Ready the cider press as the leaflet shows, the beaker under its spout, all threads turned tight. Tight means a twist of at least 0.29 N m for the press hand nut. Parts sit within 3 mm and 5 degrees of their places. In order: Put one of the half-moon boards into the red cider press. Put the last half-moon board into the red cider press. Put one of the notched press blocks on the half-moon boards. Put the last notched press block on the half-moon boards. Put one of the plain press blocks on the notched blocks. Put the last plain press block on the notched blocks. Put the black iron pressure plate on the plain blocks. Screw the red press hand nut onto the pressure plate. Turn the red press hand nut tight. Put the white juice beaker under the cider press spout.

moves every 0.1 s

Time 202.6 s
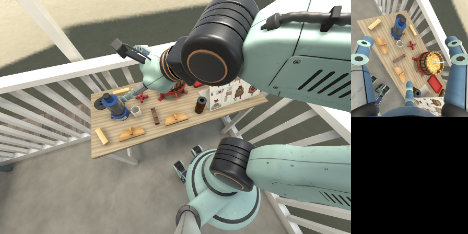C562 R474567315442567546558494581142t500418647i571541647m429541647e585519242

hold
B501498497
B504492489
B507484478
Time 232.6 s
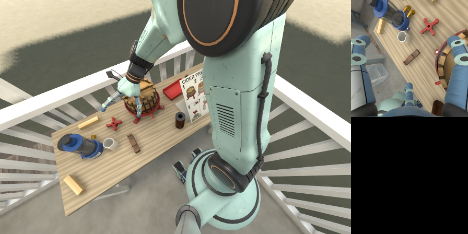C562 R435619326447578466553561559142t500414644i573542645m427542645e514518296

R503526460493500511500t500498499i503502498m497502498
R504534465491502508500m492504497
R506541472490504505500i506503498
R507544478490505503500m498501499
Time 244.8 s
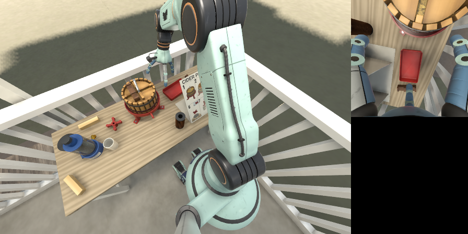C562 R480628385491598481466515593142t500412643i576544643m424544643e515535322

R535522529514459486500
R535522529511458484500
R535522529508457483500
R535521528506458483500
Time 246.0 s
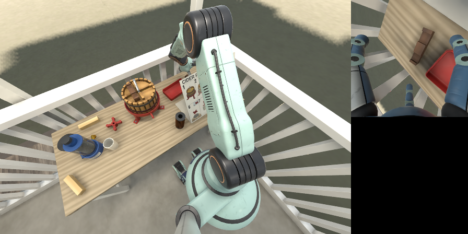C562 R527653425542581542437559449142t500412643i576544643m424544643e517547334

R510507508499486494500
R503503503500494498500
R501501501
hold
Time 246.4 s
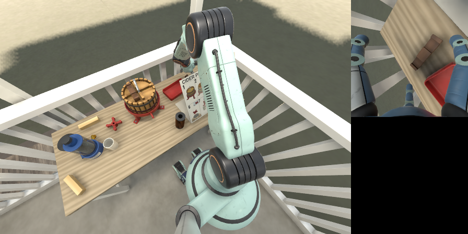C562 R529655427541579546448561441142t500412643i576544643m424544643e518548335

R500500500
R501502501
R504507502
R507514504
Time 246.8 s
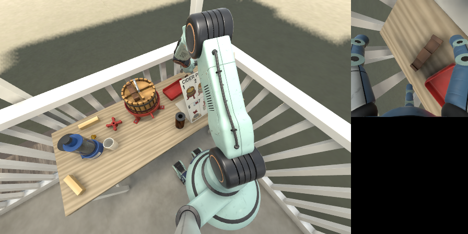C562 R530657428541579546447561441142t500412643i576544643m424544643e519549336

R509519506501499499500
R509520508
R507520508
R506516507
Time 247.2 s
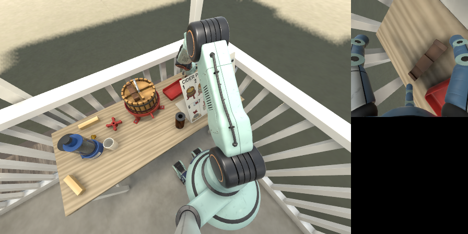C562 R534665431541578547448562441142t500412643i576544643m424544643e520556340

R505511505
R503507503
hold
hold
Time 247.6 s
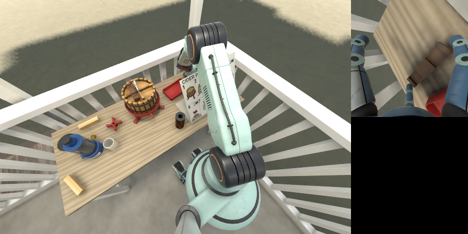C562 R535668432541578547448562441142t500412643i576544643m424544643e520559342

hold
Ri492495503m509495503
hold
Ri492496502m509495503
Ri494497501m506497501
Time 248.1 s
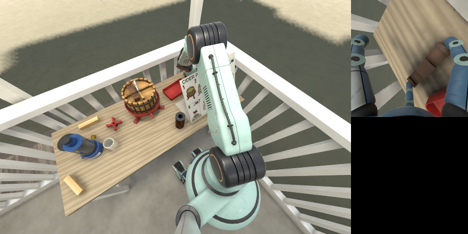C562 R535668432541578547448562441142t500412643i570540646m431540646e520558342

Ri495497501m505498501
Ri492496502m507497502
Ri490495502m509496502
Ri487495502m512496503
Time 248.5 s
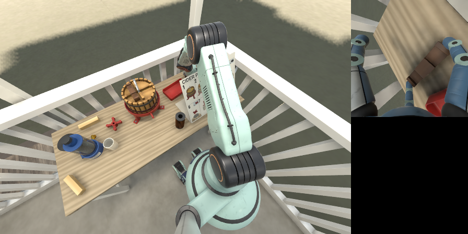C562 R535668432541578547448562441142t500412643i567537646m433537646e520559342

Ri486496503m514496503
Ri484498503m516497504
Ri483500504m518498504
hold
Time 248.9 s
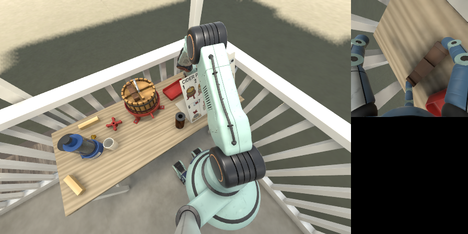C562 R535668432541578547448562441142t500412643i566536646m433537646e520559342

R500499500
R500495500
R500489500
R500478500
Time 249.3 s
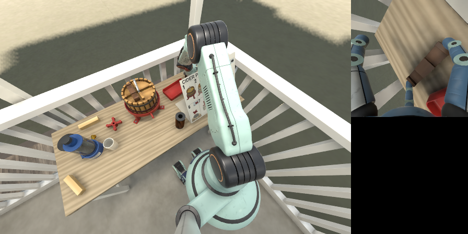C562 R535667432541578547449562441142t500412643i566538646m434537646e520557341

R500469499
R500470499
R500478500
R500489500
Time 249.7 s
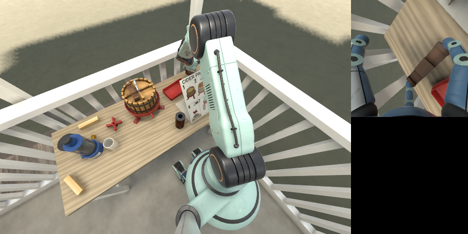C562 R535654432541578547449562441142t500412643i566538646m434537646e521550337

hold
R500500500
hold
R499499499
R494496496499501500500
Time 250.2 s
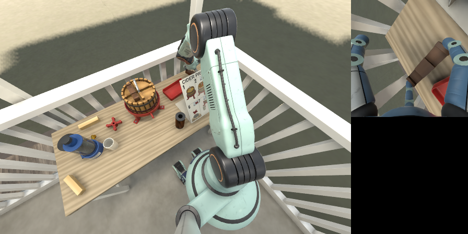C562 R535653432541578547448562441142t500412643i566538646m434537646e521549336

R487492492499502500500
R478487485500503500500
R470481479500504500500
R465478476500505500500
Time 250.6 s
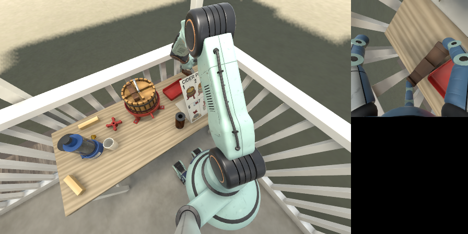C562 R526648426543578545446562443142t500412643i566538646m434537646e517545332

R464477474499505500500
R464477473499505501500
R464477473499505501500
R464477473499505500500
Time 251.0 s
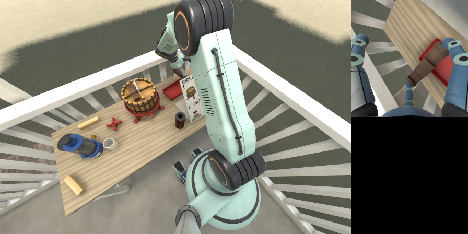C562 R512639415545579542442562447142t500412643i566538646m434537646e511538323

R463477472500505500500
R463477471500504500500
R464477471499504500500
R465476472499504500500
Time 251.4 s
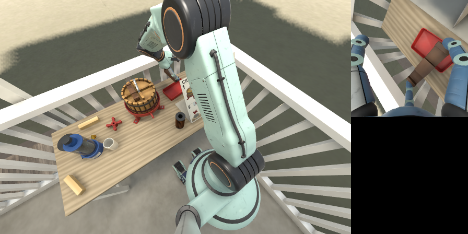C562 R496629403547579539439562451142t500412643i566538646m434537646e506533315

R465476472499503501500
R465477470500503501500
R465479470500503500500
R463483470499503500500
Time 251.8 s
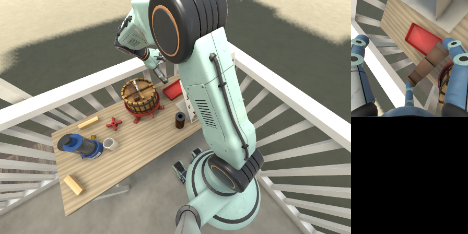C562 R479618388549579537436561454142t500412643i566538646m434537646e501530308

R463487469499503501500
R464493469500502501500
R467497470500502500500
R475501477
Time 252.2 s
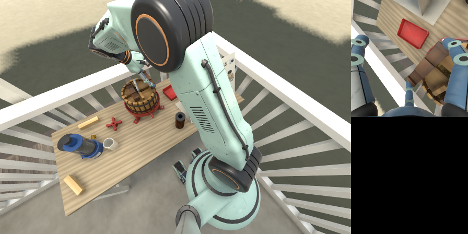C562 R465614376549580535434561456142t500412643i566538646m434537646e495531303

R484503486
R492502493
R498500498
hold
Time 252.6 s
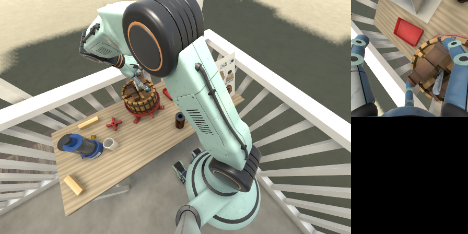C562 R459615371550580534434560456142t500412643i566538646m434537646e493532302

hold
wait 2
R498503500500501500500
R497507499
R496510498
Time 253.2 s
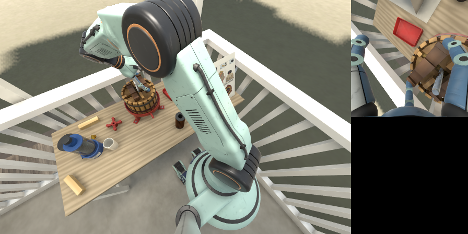C562 R458616371550580534433560457142t500412643i566538646m434537646e492533302

R496511498
R497510499
R498508500
R499507500
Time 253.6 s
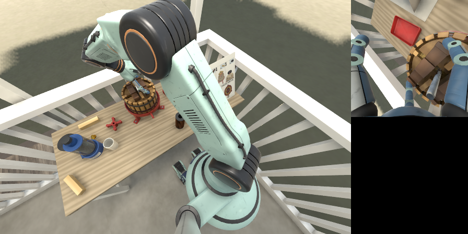C562 R457620370550580534433561457142t500412643i566538646m434537646e490535303

R500507500
R500506500
R500505500
hold
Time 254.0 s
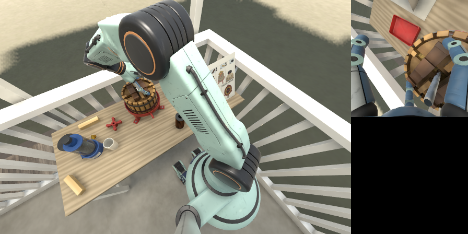C562 R457623370550580534433561457142t500412643i566538646m434537646e490536304

hold
R501500499
R501498499
hold
hold
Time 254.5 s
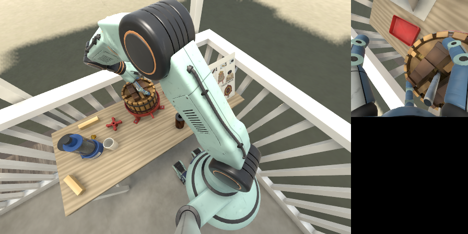C562 R457623370550580534433560457142t500412643i566538646m434537646e490535303

R500501499
R500502499
R500502500
hold
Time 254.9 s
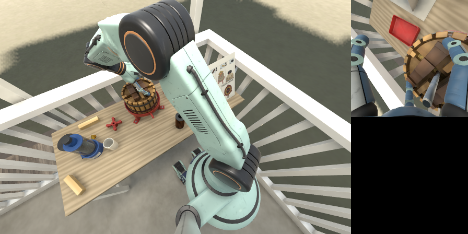C562 R457623370550580534433560457142t500412643i566538646m434537646e490535303

hold
Ri499500500m501500500
hold
Rt500499500i501501500m499501500
Rt500497499i502502501m498502501
Rt500496498i503503501m497503501
Rt500498499
Rt500502501i502502499m497502499
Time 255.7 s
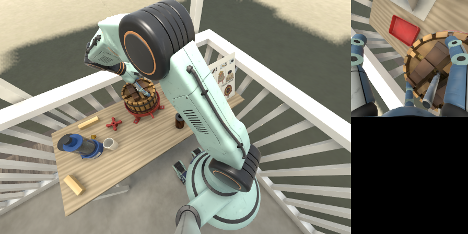C562 R457623370550580534433560457142t500409642i571540647m429540647e490535303

Rt500505503
R500499500t500506503m499501499
R500496500
R499491500t500503501m500501500
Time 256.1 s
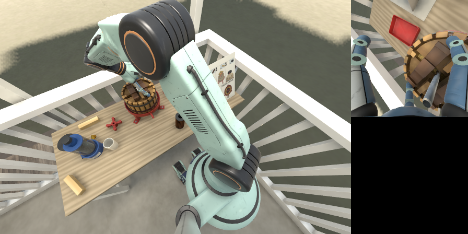C562 R457623370550580534433560457142t500414645i572541646m428541646e490535303

R496483498t500502501
R493476495500500499500
R490470493
R487469492
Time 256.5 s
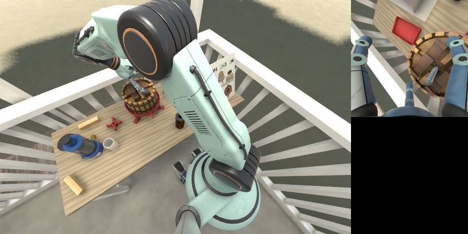C562 R454613368550579534434561457142t500416646i572542646m427542646e491533301

R489476493
R492484495
R496492497
hold
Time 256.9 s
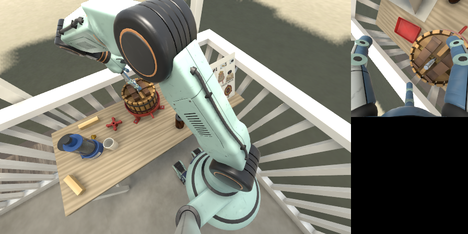C562 R451605365550579534434561457142t500416646i572542646m427542646e490533299

hold
hold
B500501500
B499504500
B499508500
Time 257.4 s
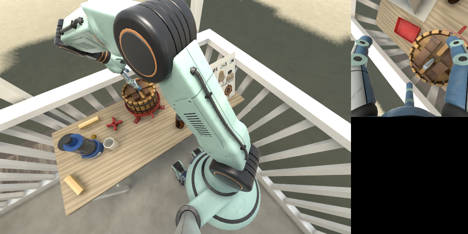C562 R451605365550579534434561457142t500416646i572542646m427542646e490533299

B498511500
B498515500
R500500500 B498519500
B497522500
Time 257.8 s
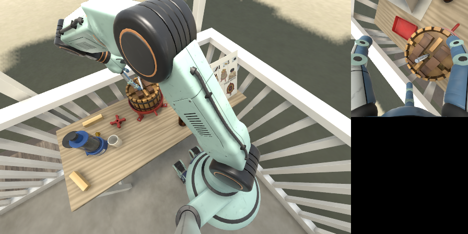C562 R451605365550579534434561457142t500416646i572542646m427542646e491533300

B496525500
B496527500
B496530500
B496533500
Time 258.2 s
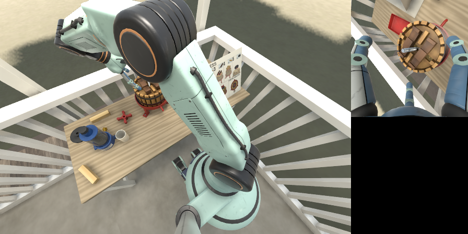C562 R451605365550579534434561457142t500416646i572542646m427542646e490533299

B496535500
B495536500
B495536500
B495537500
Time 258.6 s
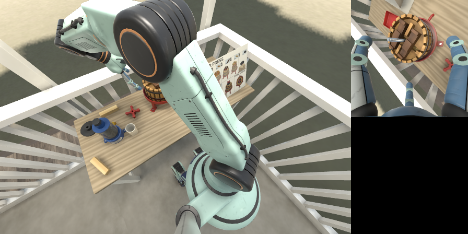C562 R451605365551579534434561457142t500416646i572542646m427542646e492533301

B495538500
B495539499
B495538499
B495537500
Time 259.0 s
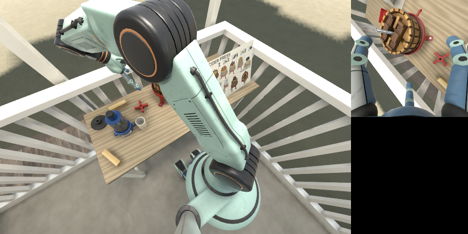C562 R451605365551579534434561457142t500416646i572542646m427542646e492533301

B495535500
B495534500
B496532500
B496530500
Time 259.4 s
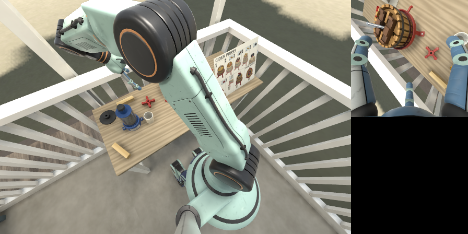C562 R451605365551579534434561457142t500416646i572542646m427542646e491533301

B496527500
B497524500
B498522500
B498518500
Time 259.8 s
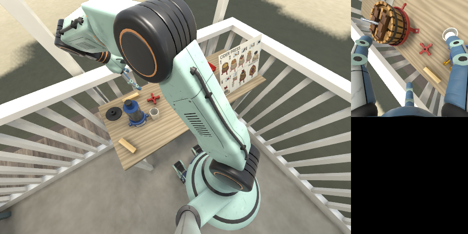C562 R451605365551579534434561457142t500416646i572542646m427542646e490533299

B498514500
B498511500
B499507500
hold
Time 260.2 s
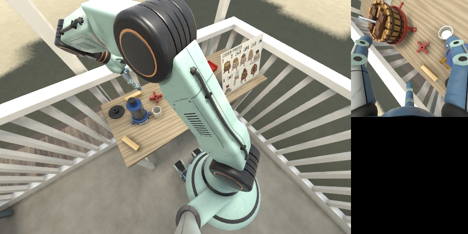C562 R451605365551579534434561457142t500416646i572542646m427542646e490533300

hold
hold
hold
hold
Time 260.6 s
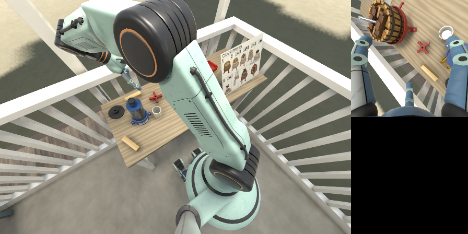C562 R451605365551579534434561457142t500416646i572542646m427542646e490533299

hold
hold
R497504504501505504500t500511501i493496501m509495501
R493510508503512509500t500513501i491495501m511494501
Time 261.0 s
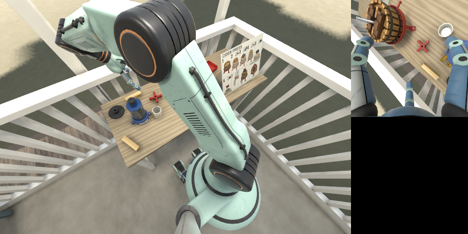C562 R450606366550580533431559459142t500418646i571541646m429541646e490533300

R487518514505521515500t500513501i488493501m511494501
R482525518505528520500t500509500i490494500m510494500
R479532519505531521500t500506500i490494500m509494500
R478536517504532519500t500505500i490494500m509495500
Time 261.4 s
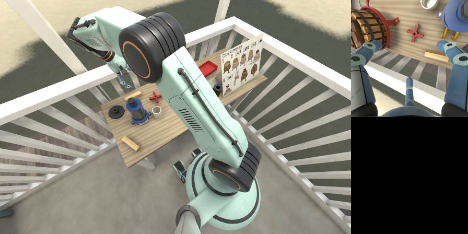C562 R442616372538590522408540495116t500433647i557533647m443533647e486541307

R477538516502531517500t500505500i490494500m509495500
R477539515501529515500t500506500i490494500m510495500
R478540514501528514500t500507500i490494500m510495500
R478541514500527513500t500508500i490494500m510494500
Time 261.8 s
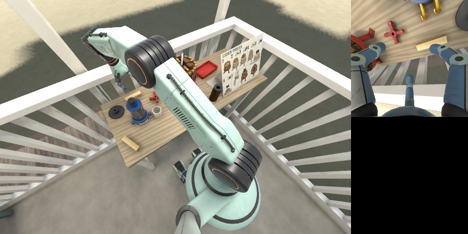C562 R431636379522597509411516543091t500441647i544525647m455526647e481556316

R478541514500527513500t500508500i496498500m509495500
R477541514500527512500t500508500i495498500m504497500
R478538514499525511500t500508500m503498500
R480536512498524511500t500509500i497498500
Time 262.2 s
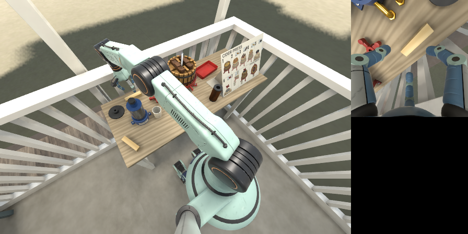C562 R421653385507600501433504574076t500451647i539523647m461522647e478574323

R485527509499518509500t500502499i494496499m507496499
R491518506500512506500t500511498i483490496m517490496
R495508503500506503500t500505499i494497499m506497499
R498503501t500502501i504503501m495503501
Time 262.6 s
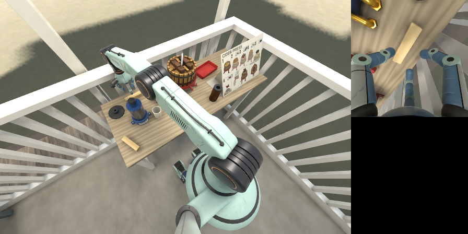C562 R417660387500600500446500584054t500460646i528516645m472516645e477584326

Rt500497501
Ri507504501
hold
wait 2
R501500501
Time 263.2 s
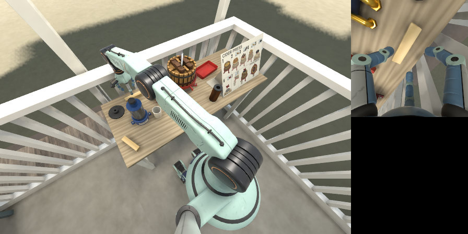C562 R417660387500600500445500584070t500457647i537522647m463522647e477584326

hold
hold
hold
R500506499
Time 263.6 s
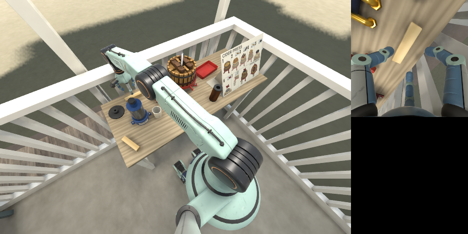C562 R418660388500600500445500584070t500457647i537522647m463522647e478584326

R501513498
R502520497
R503525497500499500500
R502526498
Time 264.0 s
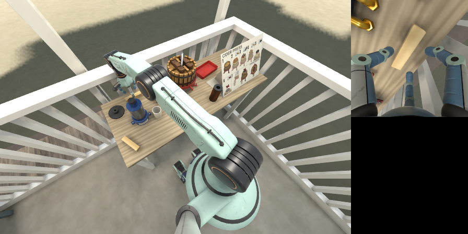C562 R418668386500600500445500583070t500457647i537522646m463522647e477585326

R501522499
R500516499
R500511500
R500506500
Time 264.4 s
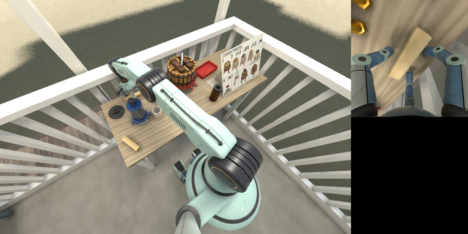C562 R418675386500600500445500583070t500457647i537522646m463522647e477589327

hold
hold
Rt500506500i495497500m505497500
Rt500512500i490494500m511494500
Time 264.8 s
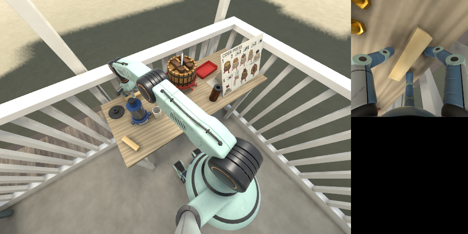C562 R418676386500600500445500583065t500460647i535520647m465521647e477589327

Rt500512500i490494500m511494500
Rt500512500i490494500m511493500
Rt500504499i495497499m506497498
Rt500512495i485491494m515491493
